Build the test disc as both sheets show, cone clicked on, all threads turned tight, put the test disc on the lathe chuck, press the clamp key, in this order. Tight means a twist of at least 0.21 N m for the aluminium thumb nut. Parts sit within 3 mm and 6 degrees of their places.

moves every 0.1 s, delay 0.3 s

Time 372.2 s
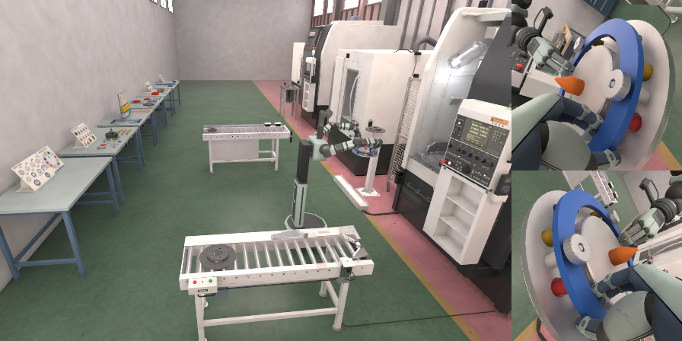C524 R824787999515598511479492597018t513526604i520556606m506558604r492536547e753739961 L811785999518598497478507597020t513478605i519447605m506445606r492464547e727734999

hold
hold
Lt502474490m500512495 B501501500
B503501500
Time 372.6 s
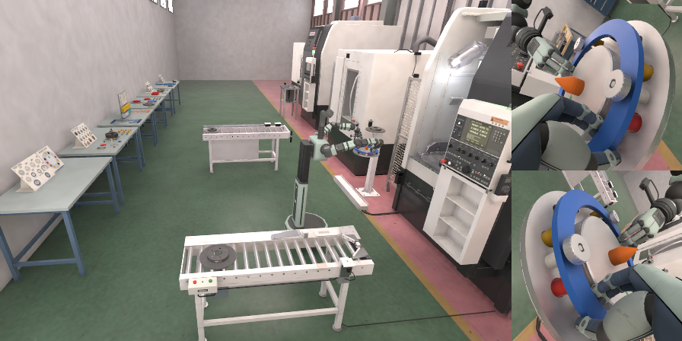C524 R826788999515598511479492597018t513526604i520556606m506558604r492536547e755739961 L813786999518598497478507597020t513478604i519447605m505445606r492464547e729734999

B504500500
B505500500
B506501500
B507501500
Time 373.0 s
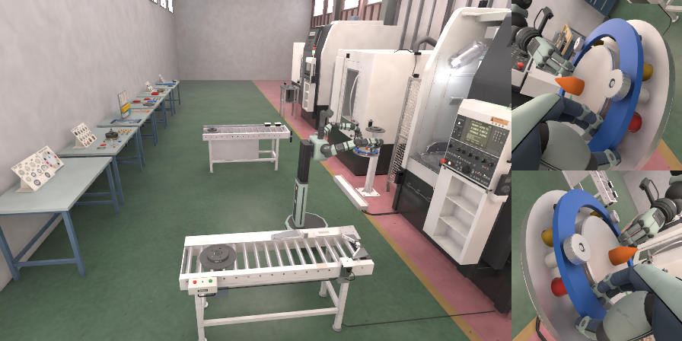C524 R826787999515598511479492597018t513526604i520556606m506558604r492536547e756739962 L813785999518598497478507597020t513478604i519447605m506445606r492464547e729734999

B508501500
B509501500
R494494499 B510501500
B510501500
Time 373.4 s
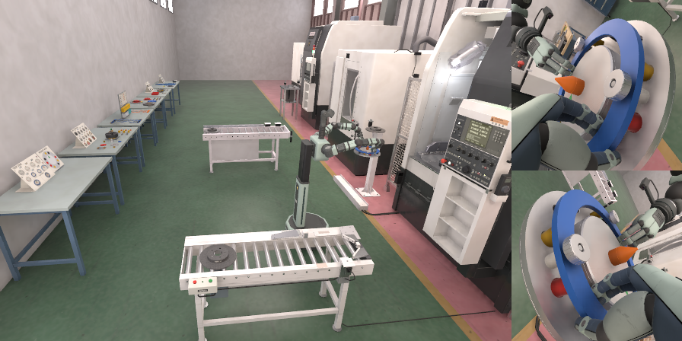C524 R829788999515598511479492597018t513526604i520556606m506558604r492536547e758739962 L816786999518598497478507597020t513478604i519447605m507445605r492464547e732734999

B510501500
B510501499
B511501499
B510501500
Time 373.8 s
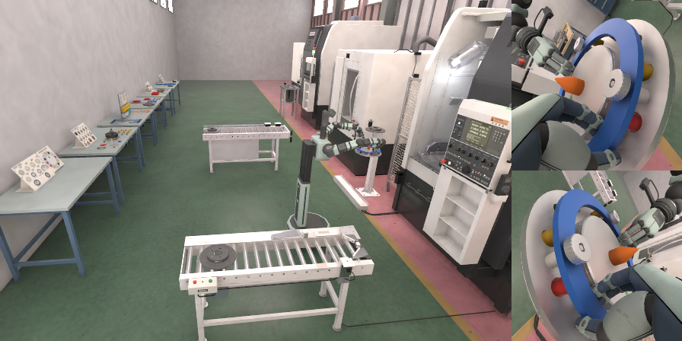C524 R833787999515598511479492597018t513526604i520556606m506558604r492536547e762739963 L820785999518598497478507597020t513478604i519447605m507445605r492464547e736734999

B509501500
B509501500
B509500500
B507500500
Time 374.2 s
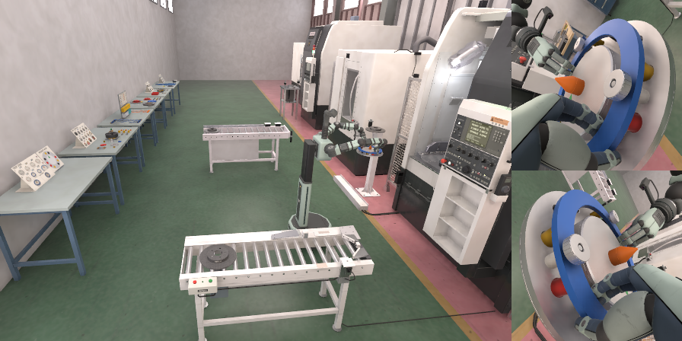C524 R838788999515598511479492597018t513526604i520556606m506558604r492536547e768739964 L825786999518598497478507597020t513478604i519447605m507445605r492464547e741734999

B506501500
B505501500
B504500500
Rt501530486i499486495
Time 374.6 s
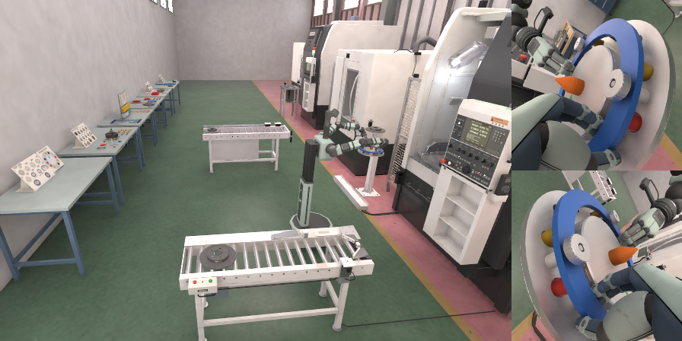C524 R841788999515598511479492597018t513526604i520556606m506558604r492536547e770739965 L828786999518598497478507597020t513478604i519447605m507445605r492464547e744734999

hold
B501500500
B502500500
Rt501530486i498487496m499488496 B503501500
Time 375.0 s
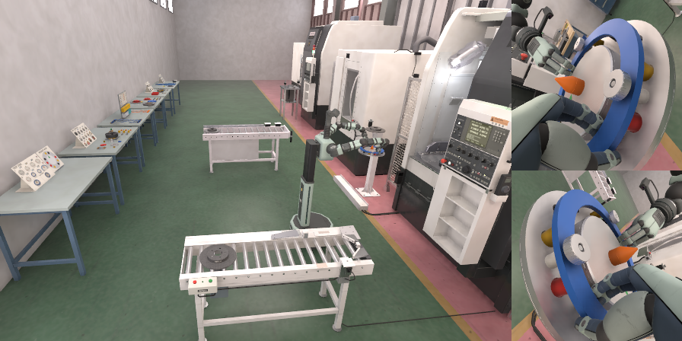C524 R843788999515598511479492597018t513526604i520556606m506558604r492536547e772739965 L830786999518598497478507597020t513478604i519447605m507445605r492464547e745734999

B504501500
Ri498488496 B505501500
Rt502529486 B507500500
B508500500
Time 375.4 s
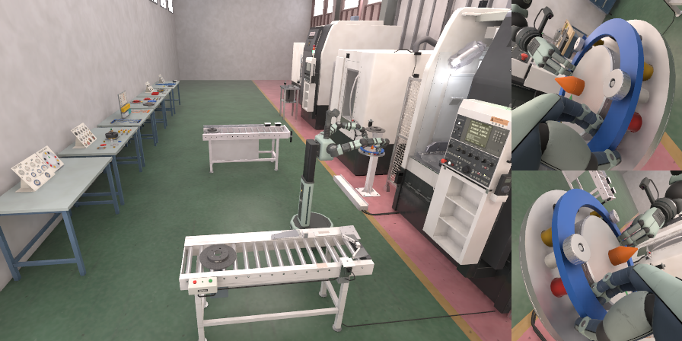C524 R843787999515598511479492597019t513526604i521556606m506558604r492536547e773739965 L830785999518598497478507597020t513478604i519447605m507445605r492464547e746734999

B508501500
B509501500
B510501500
B510501500
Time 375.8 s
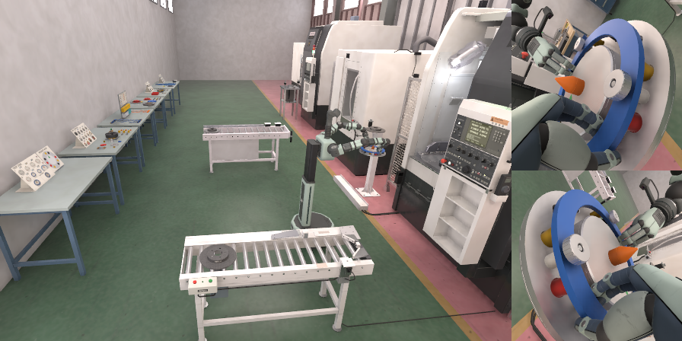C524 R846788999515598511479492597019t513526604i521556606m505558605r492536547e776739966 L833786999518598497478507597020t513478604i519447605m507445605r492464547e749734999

B510501500
B510501500
B510501500
B510501499
